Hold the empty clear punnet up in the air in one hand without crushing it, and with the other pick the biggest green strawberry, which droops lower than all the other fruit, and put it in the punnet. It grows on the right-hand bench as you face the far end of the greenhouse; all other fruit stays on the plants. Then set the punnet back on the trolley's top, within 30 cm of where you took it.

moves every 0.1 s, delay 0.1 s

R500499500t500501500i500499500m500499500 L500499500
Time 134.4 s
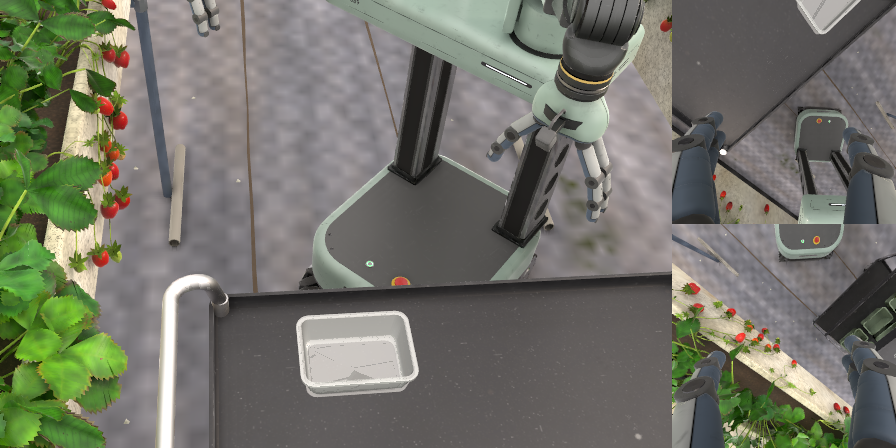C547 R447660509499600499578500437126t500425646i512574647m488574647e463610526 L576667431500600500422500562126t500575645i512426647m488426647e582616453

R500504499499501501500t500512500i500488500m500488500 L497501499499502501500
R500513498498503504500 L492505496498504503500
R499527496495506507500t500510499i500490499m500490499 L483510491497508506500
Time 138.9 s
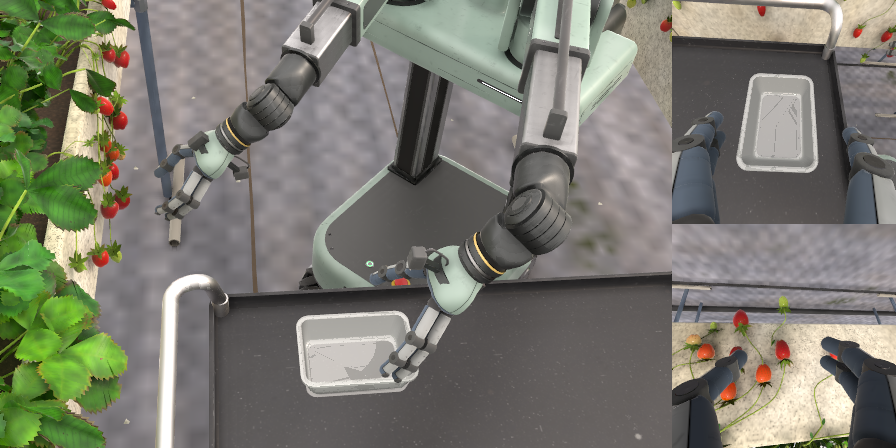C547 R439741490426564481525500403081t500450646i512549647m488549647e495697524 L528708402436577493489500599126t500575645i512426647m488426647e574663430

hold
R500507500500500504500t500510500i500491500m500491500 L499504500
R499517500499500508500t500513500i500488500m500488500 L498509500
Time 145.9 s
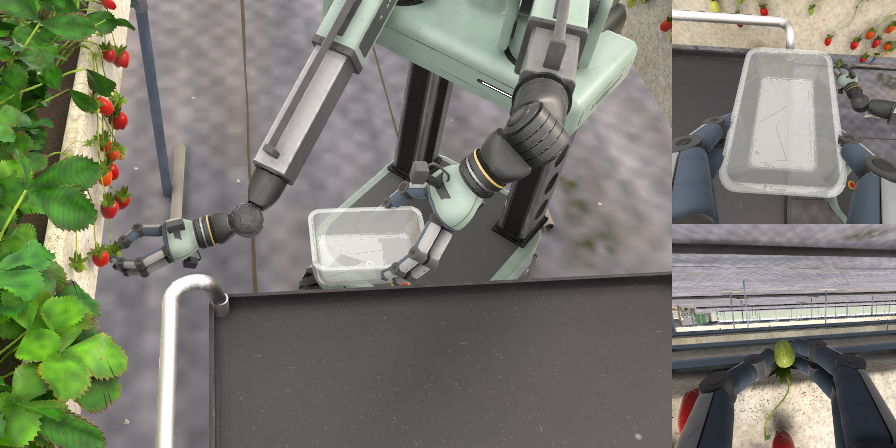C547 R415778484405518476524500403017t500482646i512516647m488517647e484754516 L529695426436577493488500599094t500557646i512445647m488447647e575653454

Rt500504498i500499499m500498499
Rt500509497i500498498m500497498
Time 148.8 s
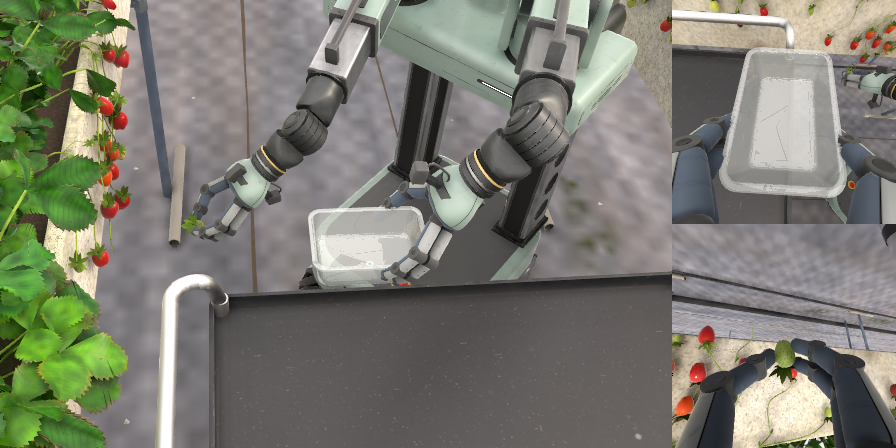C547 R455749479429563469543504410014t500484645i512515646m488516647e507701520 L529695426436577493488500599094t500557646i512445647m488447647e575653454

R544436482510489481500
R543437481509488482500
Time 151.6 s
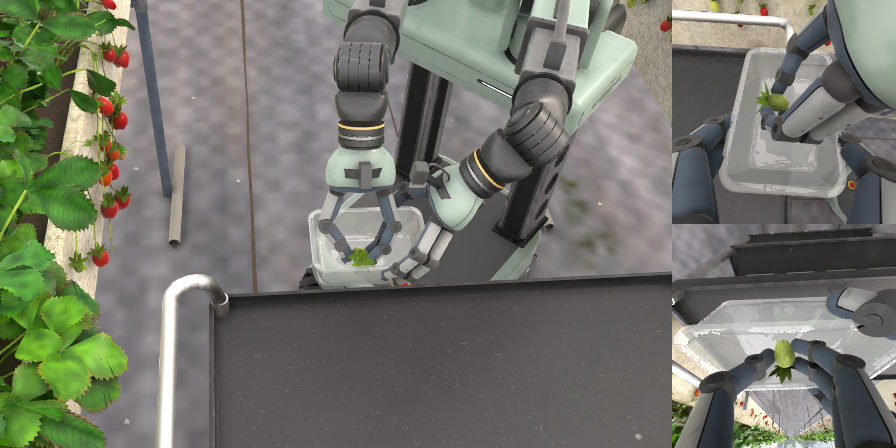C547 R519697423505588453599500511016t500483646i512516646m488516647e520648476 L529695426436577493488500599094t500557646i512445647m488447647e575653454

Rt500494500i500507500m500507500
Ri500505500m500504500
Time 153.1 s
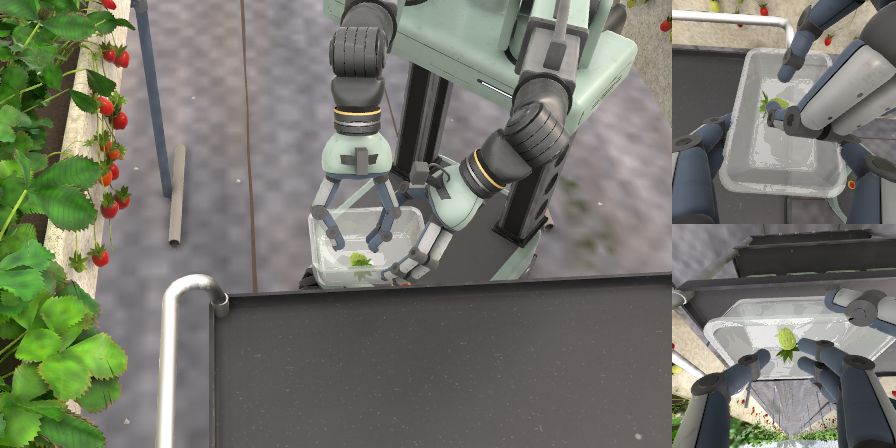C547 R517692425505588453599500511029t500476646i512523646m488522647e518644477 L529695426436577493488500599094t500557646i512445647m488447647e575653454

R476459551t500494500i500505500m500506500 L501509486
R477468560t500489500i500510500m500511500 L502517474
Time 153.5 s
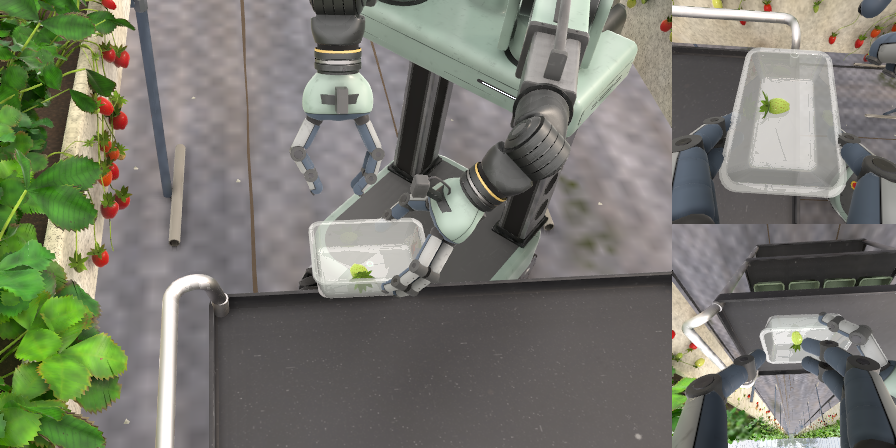C547 R509678440505588453599500511043t500469646i512529647m488529647e513633490 L530698421436577493489500599094t500557646i512445647m488447647e576655451

R486488541t500498500 L505538453
R492493526 L504542460
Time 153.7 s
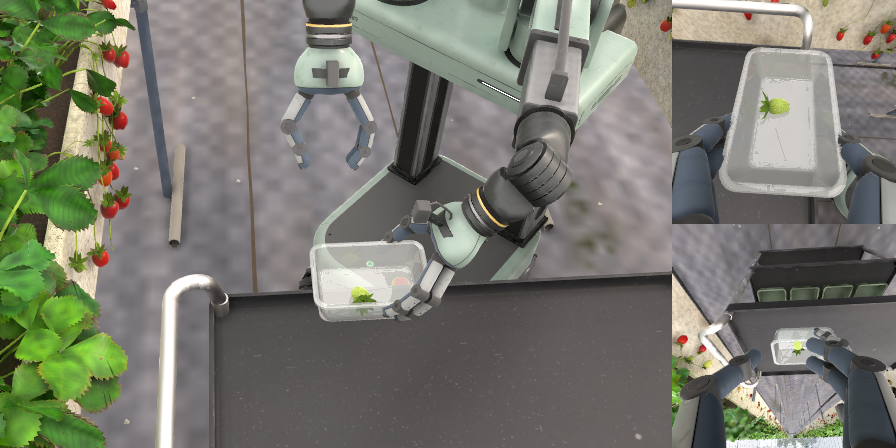C547 R506676449505588453599500511049t500466646i512532647m488533647e510631498 L530704414436577493489500599094t500557646i512445647m488447647e576659444

L504544470
L502539483
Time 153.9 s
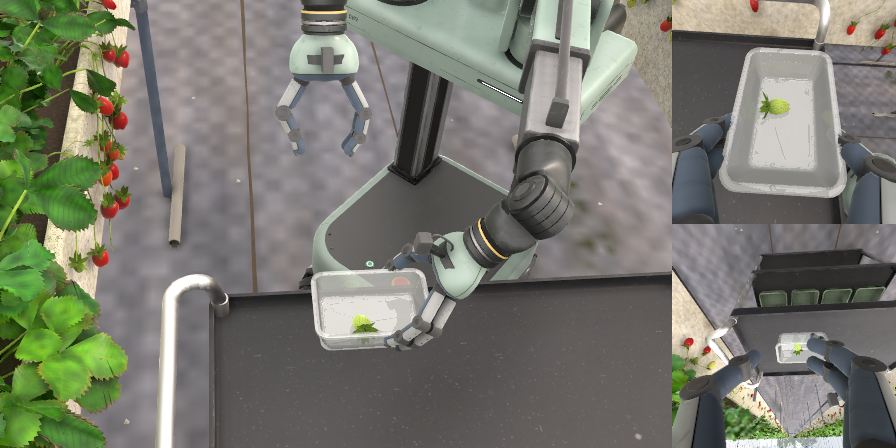C547 R505675453505588453599500511050t500466646i512533647m488533647e509630503 L531710408436577493489500599094t500557646i512445647m488447647e576664437

L501532492
L500524498
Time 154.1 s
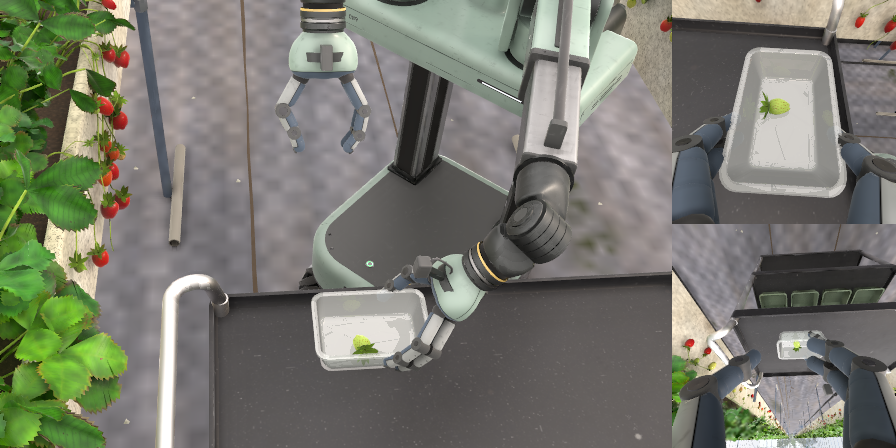C547 R505675453505588453599500511050t500466646i512533647m488533647e509630504 L531717405436577493489500599094t500557646i512445647m488447647e577670434

L500517500
L500511501
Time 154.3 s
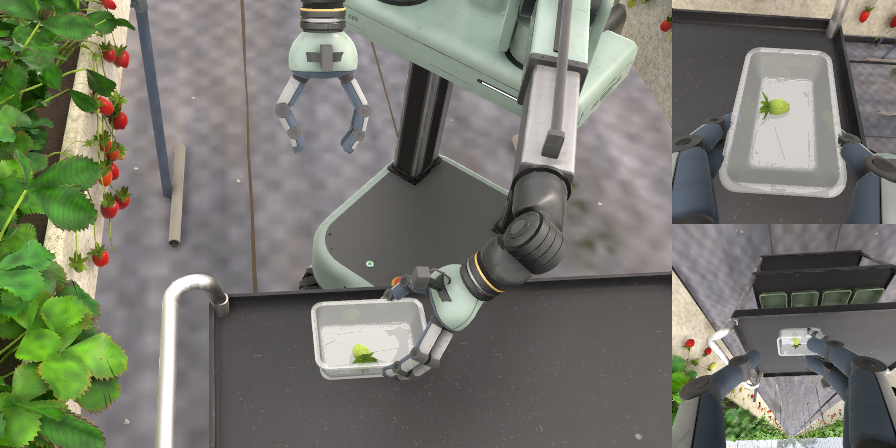C547 R505675453505588453599500511050t500466646i512533647m488533647e509630504 L531720404436577493489500599094t500557646i512445647m488447647e577673433

hold
hold
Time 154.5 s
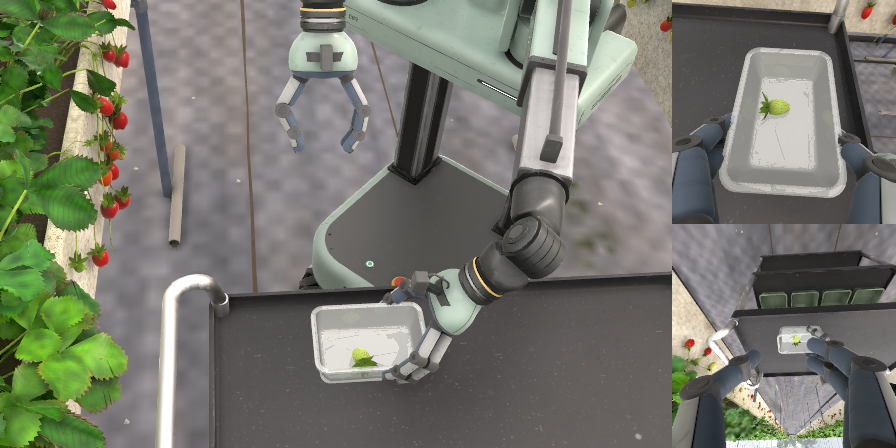C547 R505675453505588453599500511050t500466646i512533647m488533647e509630504 L531722405436577493489500599094t500557646i512445647m488447647e577676433

hold
hold
Lt500498500i500502500m500501500
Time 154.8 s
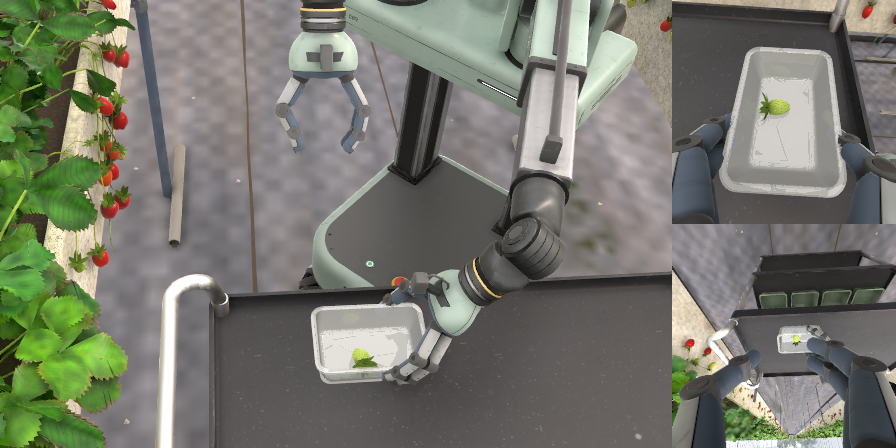C547 R505675453505588453599500511050t500466646i512533647m488533647e509630504 L531723405436577492488500599094t500557646i512445647m488447647e577676433

Lt500500501i500500501m500500501
Lt500502500i500498500m500498500
Lt500504500i500496500m500496500
Lt500510500i500489500m500488500
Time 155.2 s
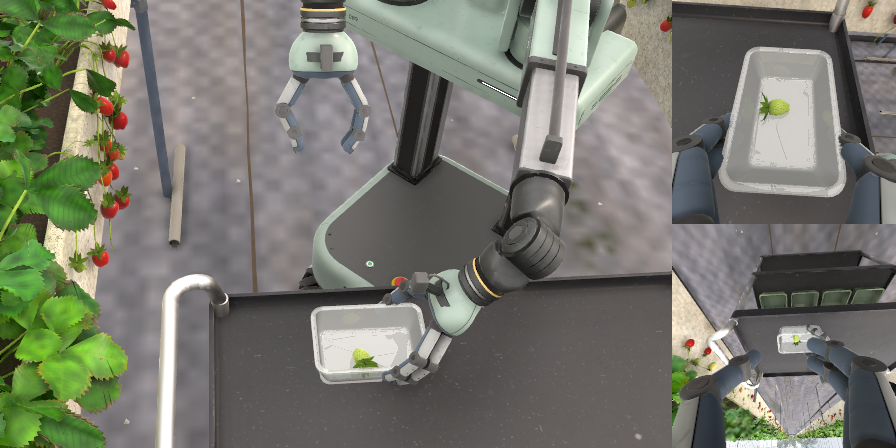C547 R505675453505588453599500511050t500466646i512533647m488533647e509630504 L532723405436577492488500599096t500558646i512444647m488446647e577676433

Lt500511500
Lt500506499m500492499
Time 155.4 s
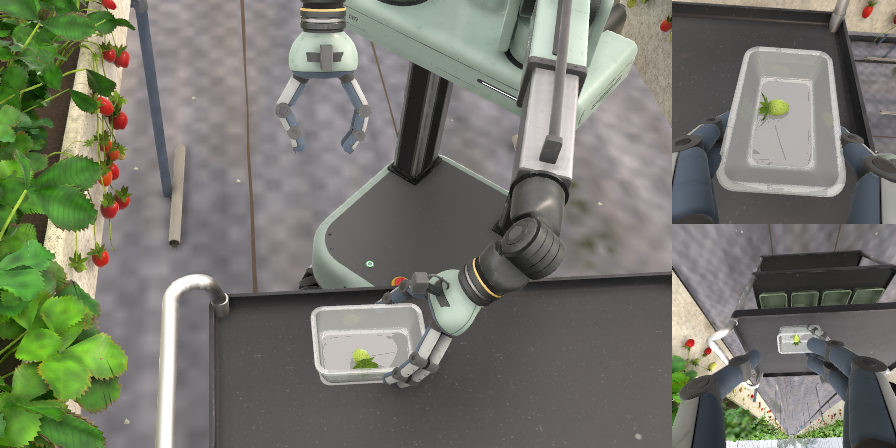C547 R505675453505588453599500511050t500466646i512533647m488533647e509630504 L531723405436577492488500599110t500565646i512437647m488438648e577676433

hold
Lt500499500i500500499
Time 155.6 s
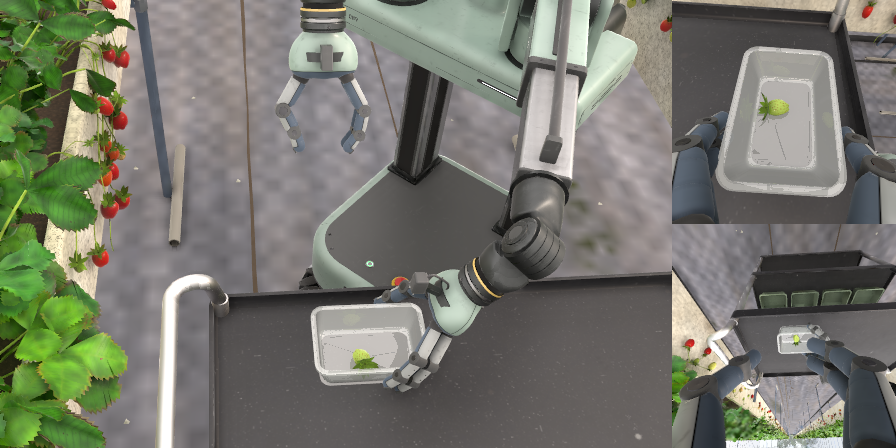C547 R505675453505588453599500511050t500466646i512533647m488533647e509630504 L531723405436577493488500599118t500568645i512433647m488434647e577676433

hold
L501495500t500507500i500493499m500492500
L504488501i500492500
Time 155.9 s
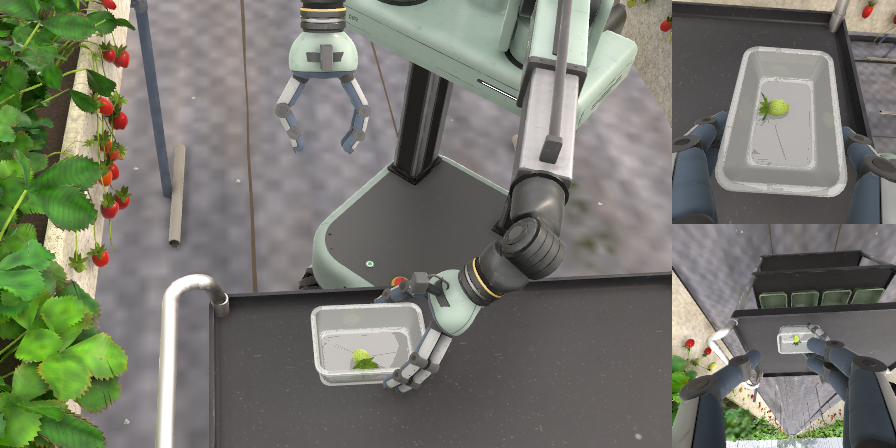C547 R505675453505588453599500511050t500466646i512533647m488533647e509630504 L531723405436577493488500599117t500568645i512434647m488434647e577676433

L509475501
L515461502
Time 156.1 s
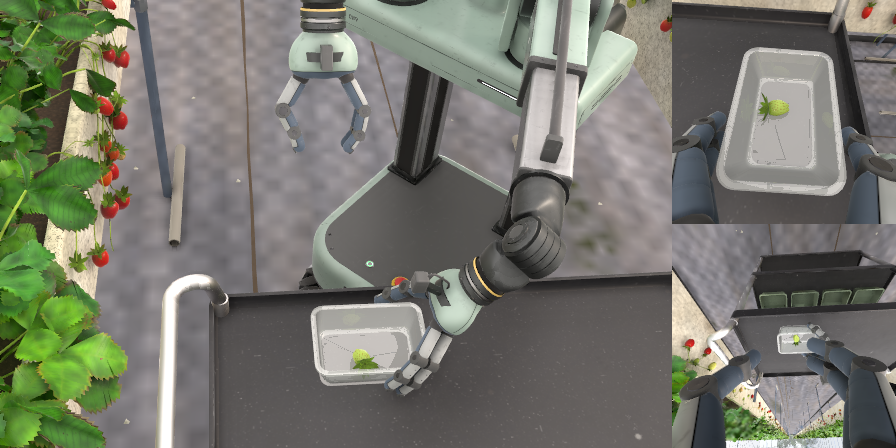C547 R505675453505588453599500511050t500466646i512533647m488533647e509630504 L532722405436577493488500599126t500573645i512427646m488427647e577675433

L522451503
L527446503
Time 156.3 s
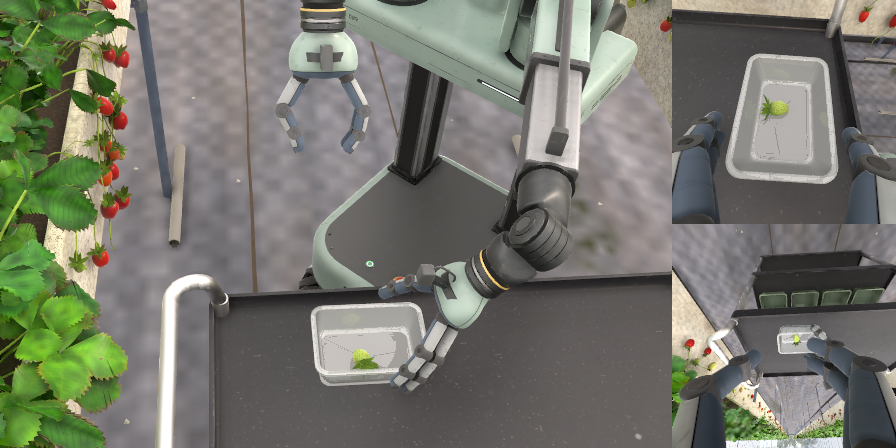C547 R505675453505588453599500511050t500466646i512533647m488533647e509630504 L533719405436577492488500599126t500575645i512426646m488426647e578671434

L527449504
L523458503
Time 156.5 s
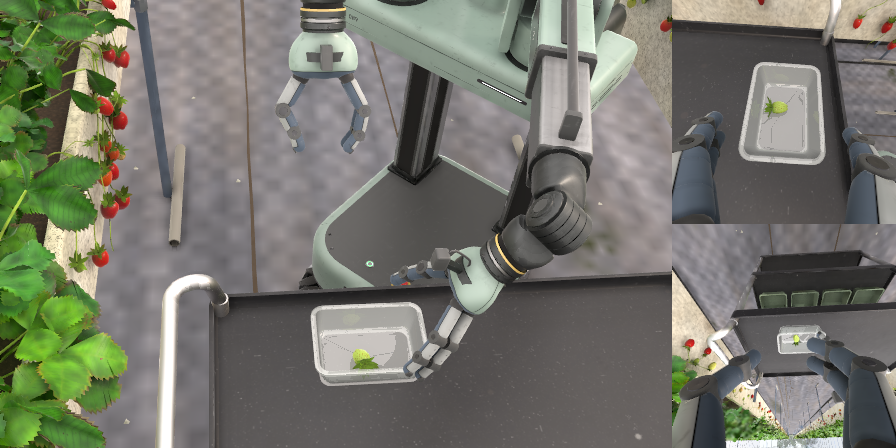C547 R505675453505588453599500511050t500466646i512533647m488533647e509630504 L537709405436577492488500599126t500575645i512426647m488426647e582665434

L516470502
L509483501
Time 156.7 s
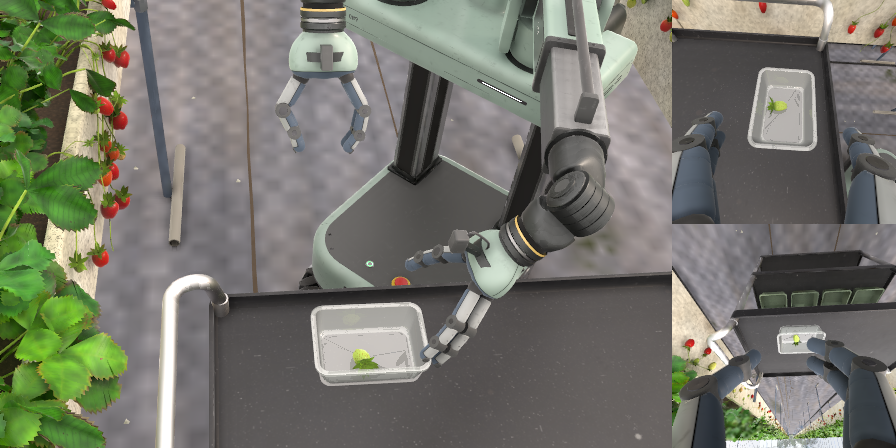C547 R505675453505588453599500511050t500466646i512533647m488533647e509630504 L541703406436577492488500599126t500575645i512426647m488426647e585658435

L504492501
hold
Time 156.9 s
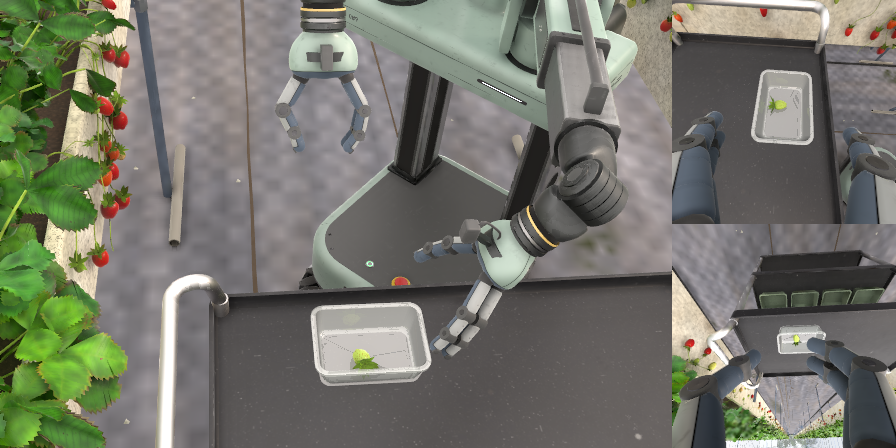C547 R505675453505588453599500511050t500466646i512533647m488533647e509630504 L543698406436577492488500599126t500575645i512426647m488426647e587656435

hold
hold
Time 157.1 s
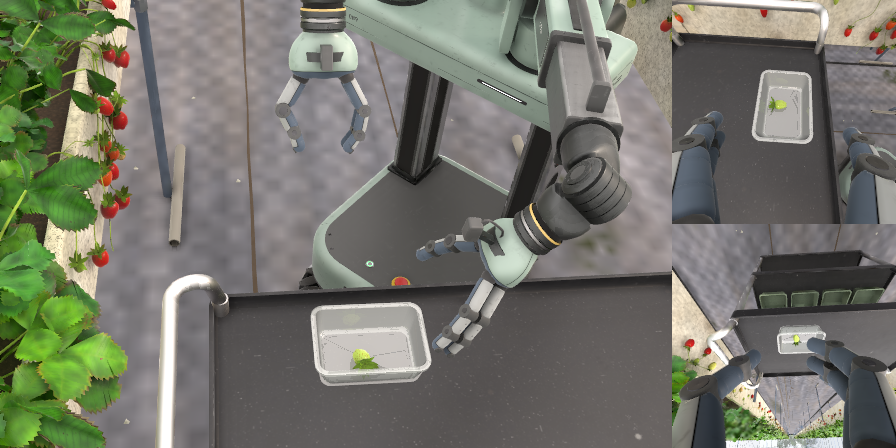C547 R505675453505588453599500511050t500466646i512533647m488533647e509630504 L544698406436577492488500599126t500575645i512426647m488426647e587655435

hold
hold
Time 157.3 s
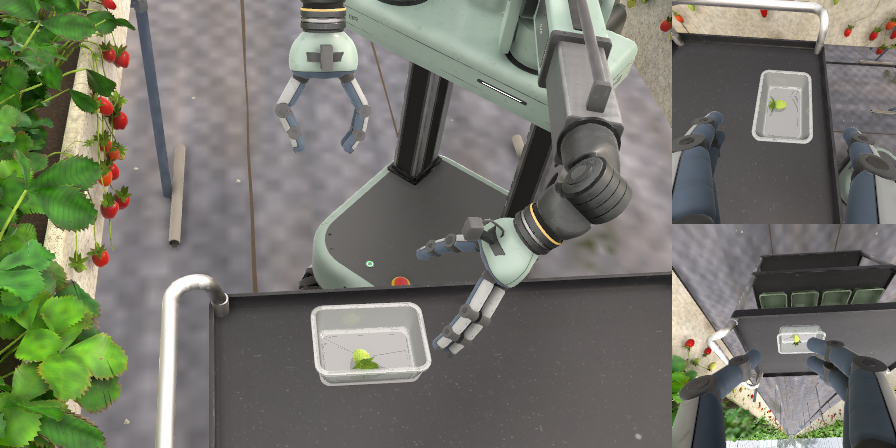C547 R505675453505588453599500511050t500466646i512533647m488533647e509630504 L544698406436577493488500599126t500575645i512426647m488426647e587655435

hold
hold
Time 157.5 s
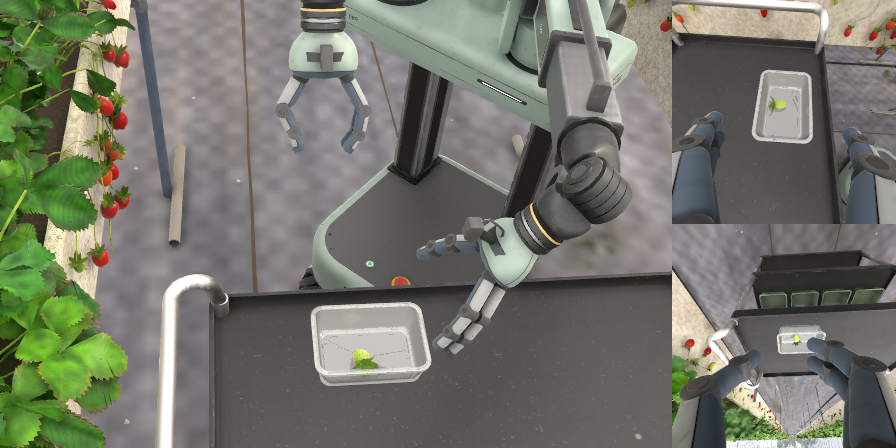C547 R505675453505588453599500511050t500466646i512533647m488533647e509630504 L544698406436577493488500599126t500575645i512426647m488426647e587655435

hold
hold
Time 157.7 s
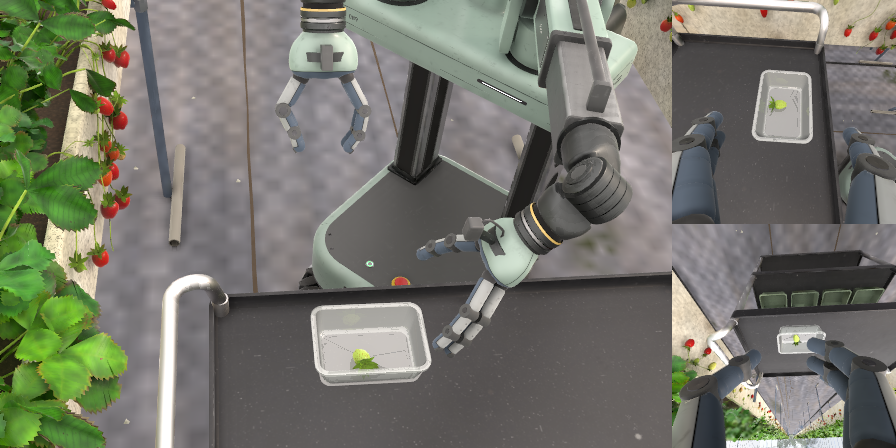C547 R505675453505588453599500511050t500466646i512533647m488533647e509630504 L544698406436577493488500599126t500575645i512426647m488426647e587655435

done
